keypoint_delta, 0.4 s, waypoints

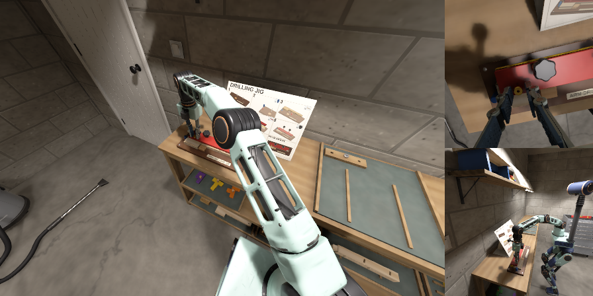R -145 538 571, 1 100 0, 91 -1 -42, 27. Base. Camera 610, 0 75 66, 100 0 0

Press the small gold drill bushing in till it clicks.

R500500500517499492483500508 B500500500
